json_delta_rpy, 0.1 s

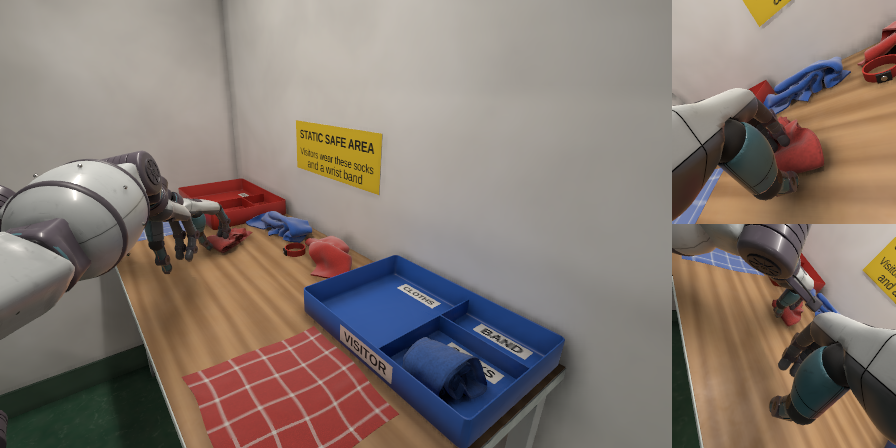R 511 -54 97, 0 1 -100, 70 71 1, 42, tips 21 26 153, 30 89 155, 6 89 155. L 668 162 32, 24 11 -96, -87 -41 -27, 41, tips 21 -28 153, 30 -88 155, 6 -89 154. Base. Camera 382 -884 477, 54 76 -36, 82 -57 1

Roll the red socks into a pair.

{"left": {"position": {"x": 0.7, "y": 0.2, "z": -0.4}, "grip": 0.28, "thumb": {"thumb_x": 0.1, "thumb_y": -2.0, "thumb_z": 0.0}, "index": {"index_x": 0.0, "index_y": 2.0, "index_z": 0.0}, "middle": {"middle_x": 0.0, "middle_y": 1.2, "middle_z": 0.0}}}
